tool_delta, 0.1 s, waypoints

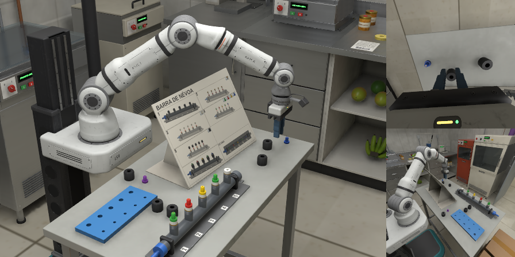R 304 909 1728, -1 100 0, -53 -1 -85, 23. Camera 987, 0 46 89, 100 1 0

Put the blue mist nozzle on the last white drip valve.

R503428525500501500500
